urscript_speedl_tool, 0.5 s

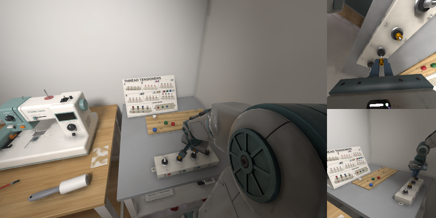R 157 527 399, 20 94 28, -80 -1 60, 13. Base. Camera 633, 0 57 82, 100 0 0

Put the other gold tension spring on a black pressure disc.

speedl(in_tool([0.007, 0.000, 0.018, 0.00, 0.00, 0.00]), a=5)
rq_move(255)
set_base([0.000, 0.000, 0.000])
